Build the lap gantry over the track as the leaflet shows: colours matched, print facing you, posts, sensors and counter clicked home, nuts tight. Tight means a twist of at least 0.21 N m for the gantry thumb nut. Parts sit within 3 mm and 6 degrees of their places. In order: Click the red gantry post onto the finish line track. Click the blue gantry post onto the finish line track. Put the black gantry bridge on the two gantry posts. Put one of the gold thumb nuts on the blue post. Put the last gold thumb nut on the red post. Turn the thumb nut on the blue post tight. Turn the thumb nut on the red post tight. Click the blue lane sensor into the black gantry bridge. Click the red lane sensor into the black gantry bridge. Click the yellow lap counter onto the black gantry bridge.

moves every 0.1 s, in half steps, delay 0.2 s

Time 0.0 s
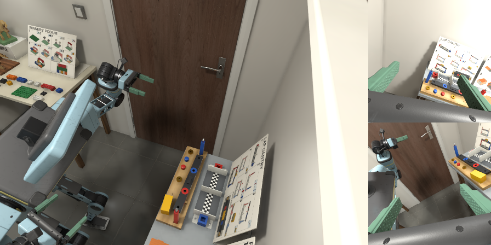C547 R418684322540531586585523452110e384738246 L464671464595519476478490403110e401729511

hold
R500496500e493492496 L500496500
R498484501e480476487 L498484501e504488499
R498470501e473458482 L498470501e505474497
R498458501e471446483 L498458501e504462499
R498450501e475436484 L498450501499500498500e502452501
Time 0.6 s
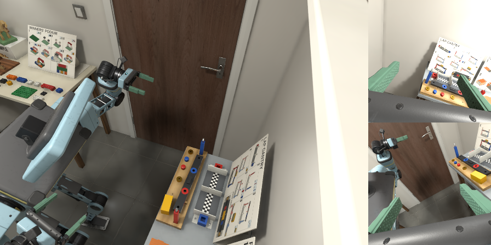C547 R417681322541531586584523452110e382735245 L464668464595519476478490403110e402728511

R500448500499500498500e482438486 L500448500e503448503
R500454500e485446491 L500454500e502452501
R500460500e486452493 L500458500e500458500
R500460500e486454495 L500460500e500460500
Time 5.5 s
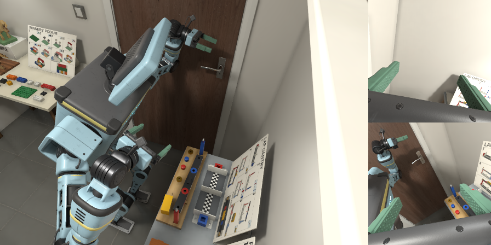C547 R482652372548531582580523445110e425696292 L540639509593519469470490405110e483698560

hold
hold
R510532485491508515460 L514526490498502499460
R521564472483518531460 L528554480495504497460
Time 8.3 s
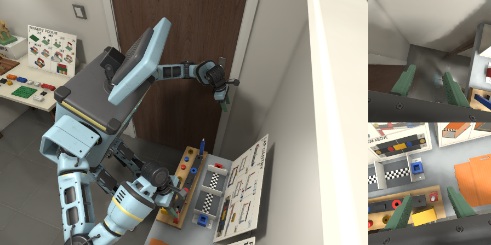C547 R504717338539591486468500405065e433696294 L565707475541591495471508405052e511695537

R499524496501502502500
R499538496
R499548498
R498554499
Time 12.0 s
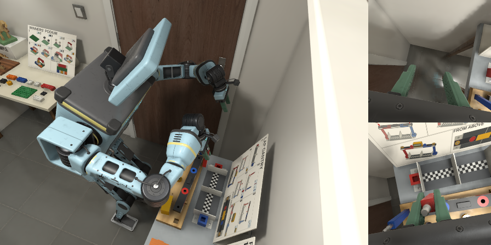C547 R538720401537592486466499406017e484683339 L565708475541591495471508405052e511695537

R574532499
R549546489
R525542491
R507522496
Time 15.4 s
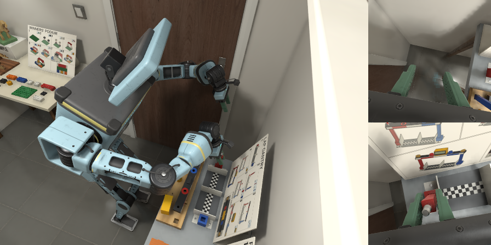C547 R556737405539591486467500406031e487689353 L565707475541591495471508405052e511695537

R500502500
R494498502
R477484506
R457468516
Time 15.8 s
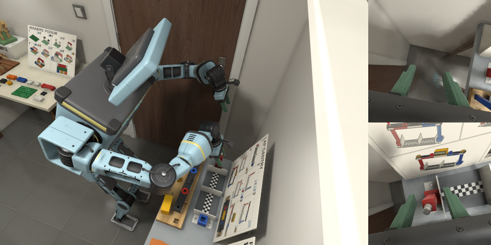C547 R556737405539591486467500406052e487689353 L565708475541591495471508405052e511695537

R443454527
R438448539499500498500
R443448558497500497500
R454452570497500495500
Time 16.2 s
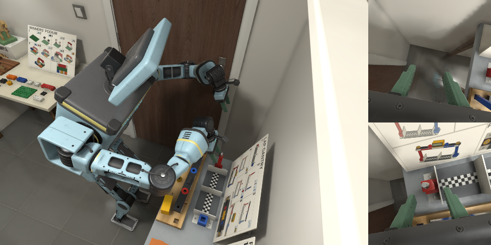C547 R548730409539591486467500406052e487687351 L565708475541591495471508405052e511695537

R465458569498500494500e513464550
R471468555498500494500e511454541
R485482531e506466523
R494494510
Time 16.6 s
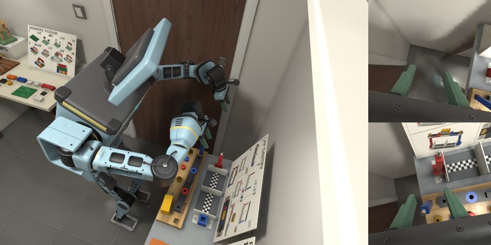C547 R538720423543589485467500406052e489682359 L565708475541591495471508405052e511695537

hold
hold
R502526501500500500486
R503554503
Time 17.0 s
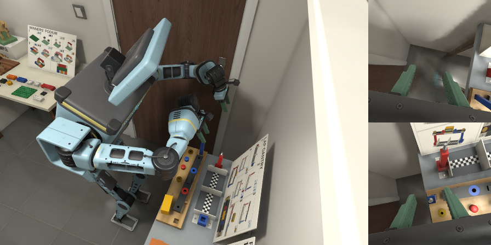C547 R535717427544588484467500406052e490677362 L565708475541591495471508405052e511695537

R503568503
R501566502
R499564502
R500556500
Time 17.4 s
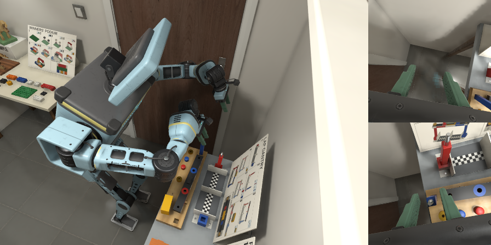C547 R536727427544588484467500406038e490682363 L565708475541591495471508405052e511695537

R500534500
hold
hold
hold
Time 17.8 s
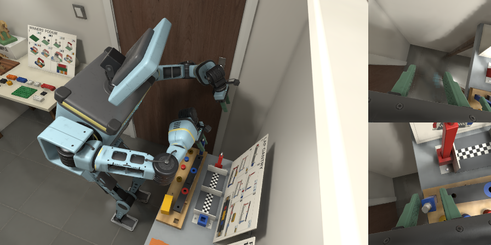C547 R536738427544588484467500406038e489688363 L565708475541591495471508405052e511695537

R500500500500500500462
hold
hold
hold
hold
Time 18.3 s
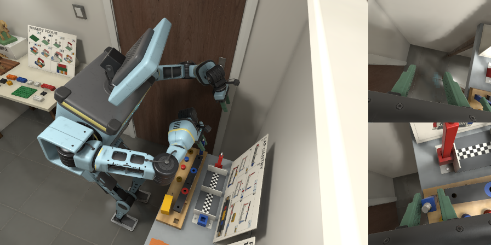C547 R536738427544588484467500406023e489688363 L565708475541591495471508405052e511695537

hold
R500484500
R500454500
R500428494
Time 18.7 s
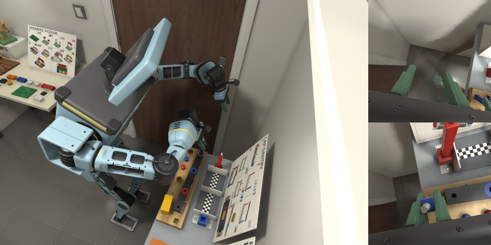C547 R536738427544588484467500406017e489688363 L565708475541591495471508405052e511695537

R500412484
R494426460
R487460427
R483488403
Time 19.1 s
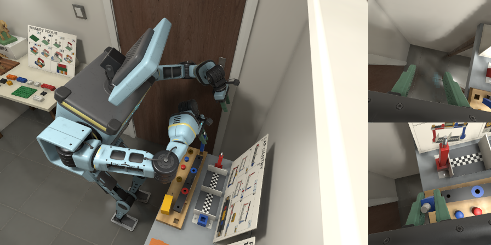C547 R536722425544588485467500406017e490681361 L565708475541591495471508405052e511695537

R481498397
R481500397
R482500399
R481502397
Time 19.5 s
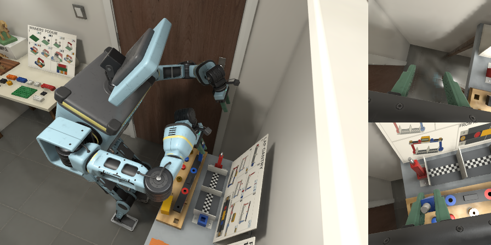C547 R532719404545588485467500406017e486680343 L565708475541591495471508405052e511695537

R481502397
R481500397e441494416
R480500400e436490422
R482500399
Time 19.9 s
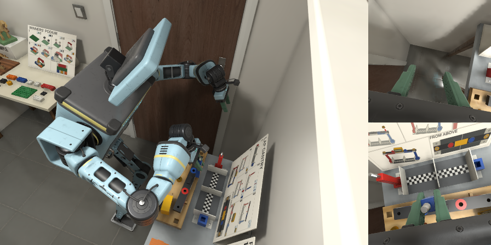C547 R528719382544588484467500406017e475681323 L565708475541591495471508405052e511695538

R484500399
R489502397
R498504397
R519510408
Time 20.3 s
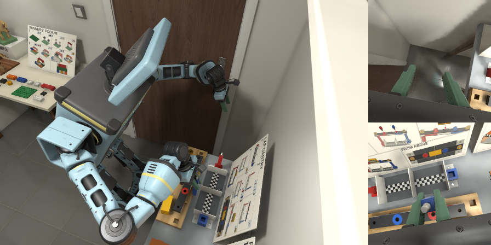C547 R524719359545588484467500406017e460680306 L565708475541591495471508405052e511695538

R549520429
R558534454e505508505
R543548476
R523542492
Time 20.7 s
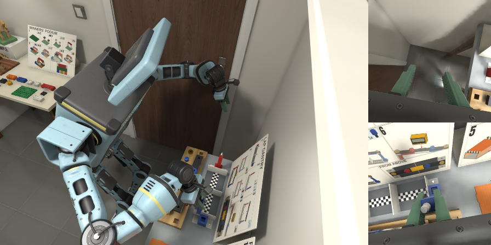C547 R530722341544588484467500406017e449681298 L565707475541591495471508405052e511695538

R508522500
hold
hold
R496502499
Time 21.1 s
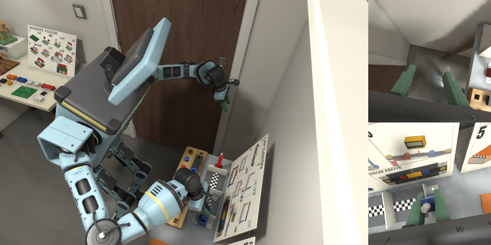C547 R535729339544588484467500406017e451683300 L565708475541591495471508405052e511695538

R494506500
R496512499
R498518501
R500522500
R500524500
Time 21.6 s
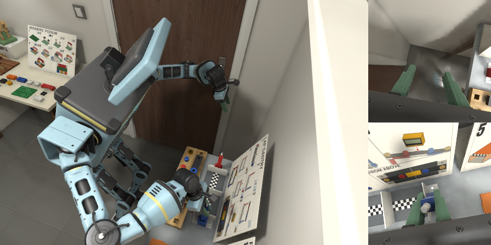C547 R534730339544588484467500406017e450684299 L565707475541591495471508405052e511695538

R500516500
hold
hold
R500510500
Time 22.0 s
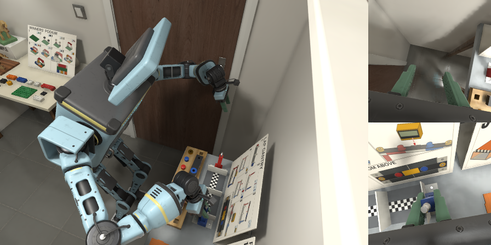C547 R534735339544588484467500406017e450686300 L565708475541591495471508405052e511695538

R500520500
R500526500
R500524500
R500526500
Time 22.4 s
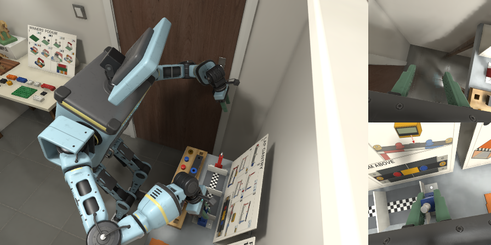C547 R534737339544588484467500406017e450687300 L565708475541591495471508405052e511695538

R500522500
R500510500
R500496500
R500494500
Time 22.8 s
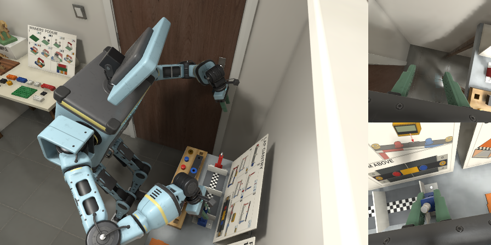C547 R534737339545588484467500406017e449688300 L565707475541591495471508405052e511695538

hold
hold
hold
R501494502500500500535
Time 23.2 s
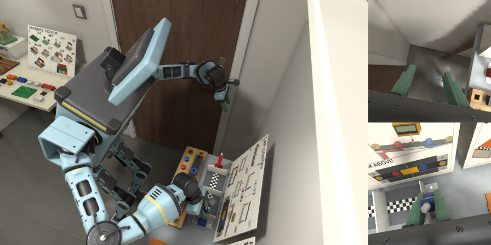C547 R534737339545588484467500406017e449688300 L565708475541591495471508405052e511695538

hold
hold
hold
hold
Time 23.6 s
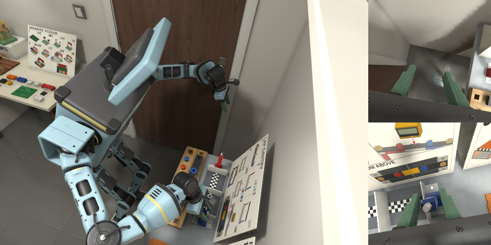C547 R534736339545588484467500406044e450687300 L565707475541591495471508405052e511695538

hold
R496498501
R475482507e489484490
R453466517499498502500
R436462531496486507500
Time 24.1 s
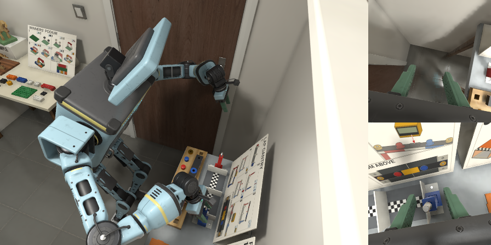C547 R534736339545588484467500406052e449687300 L565708475541591495471508405052e511695538

R433468545491472513500
R448488553485458521500
R468506558482446527500
R480516563483440529500
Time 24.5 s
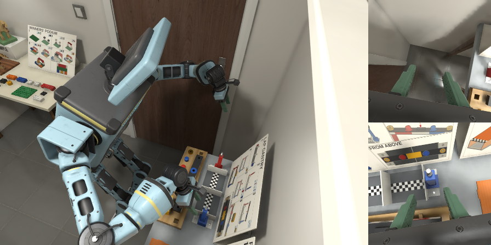C547 R521729346542589486477495403052e446683297 L565707475541591495471508405052e511695538

R488516563487440528500e552488534
R492516564489438528500
R496514563492438525500
R498516565494438524500
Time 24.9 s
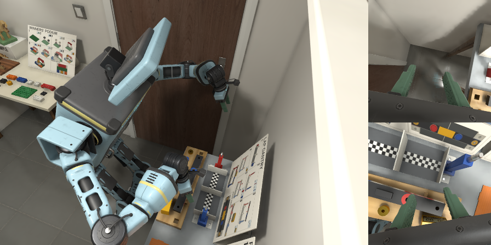C547 R516731359528595489521483404052e456681303 L565708475541591495471508405052e511695538

R503516565496438524500
R505516567498436523500
R507514564499436521500
R507512556503444518500
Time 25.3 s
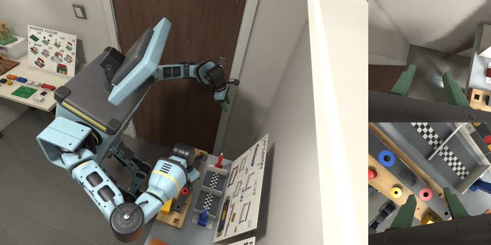C547 R516735373514599494566487426052e467680312 L565707475541591495471508405052e511695537

R506510546504454515500
R503506528502472508500
hold
hold
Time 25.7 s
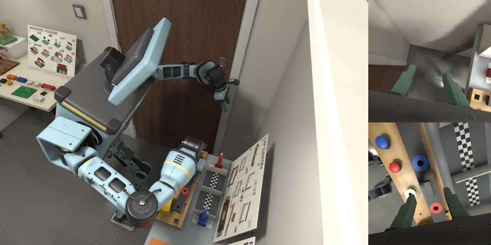C547 R517737386501600498592499460052e475681322 L565708475541591495471508405052e511695537

hold
hold
R502518501502502501495
R503536503
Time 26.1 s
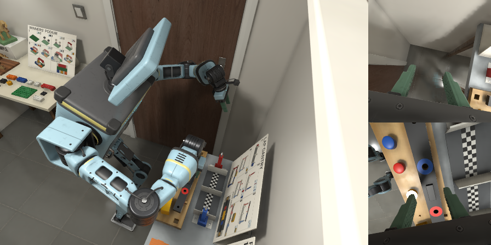C547 R517738387500600498593499464052e476682323 L565707475541591495471508405052e511695537

R503546503502500499500
R502544501
R500542500
R501536502
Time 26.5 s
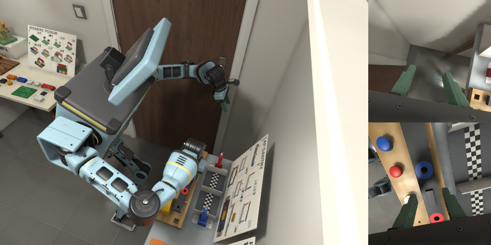C547 R518744387500600500593500463047e475685324 L565708475541591495471508405052e511695538

R500524500
hold
R500500500
hold
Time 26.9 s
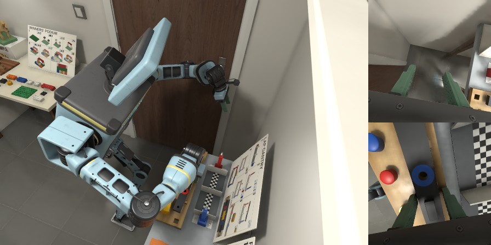C547 R518752387500600500593500463047e475689325 L565708475541591495471508405052e511695538

R500500500502500499460
R500500500500500500460e502492499
R500500500500500500460
R500500500500500500490
R500494500500500500490
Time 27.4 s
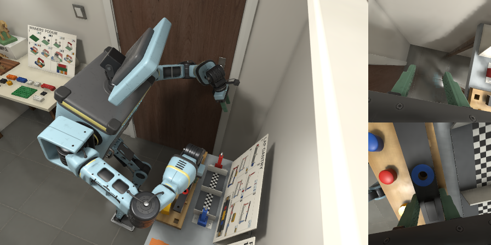C547 R518752387500600500593500463035e475689324 L565708475541591495471508405052e511695538

R500470500500500500490
R502438499500502500500
R501412498498510501500
R503400497498520501500
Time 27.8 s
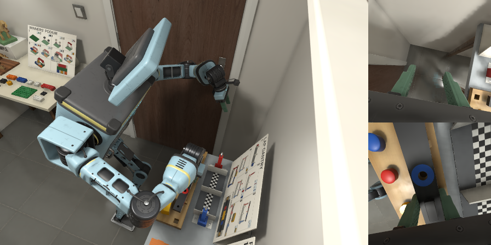C547 R518749387500600500593500463035e475687324 L565708475541591495471508405052e511695538

R505396497500538500500
R507402494500554500500
R511432493498564501500
R513464493500572500500
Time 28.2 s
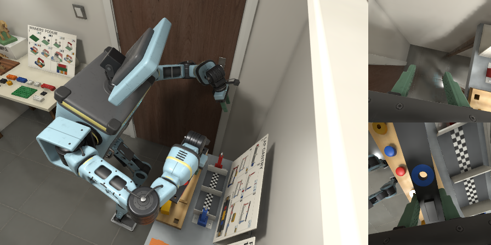C547 R519728387501600500586500448035e476677323 L565708475541591495471508405052e511695538

R514488490500574500500
R515496486500576500500e500490500
R517500485500576500500
R517500485500574500500
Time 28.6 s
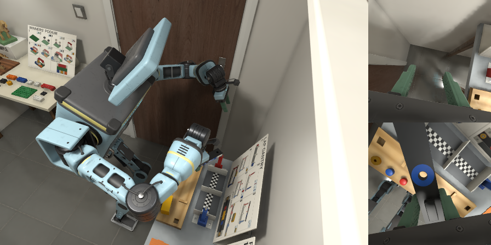C547 R521718385500600500548500412035e476672323 L565708475541591495471508405052e511695538

R516502483500574500500
R518500483499576498500
R520500482499576498500
R520500482500576500500
